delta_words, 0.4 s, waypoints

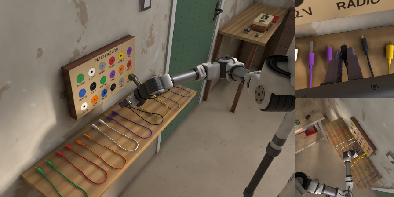R -78 723 901, -60 72 34, 49 0 87, 11. Base. Camera 1608, 3 61 80, 100 -5 0

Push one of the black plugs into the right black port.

R up 46 near 27 cw 3 tipleft 1 close 11 B500500500
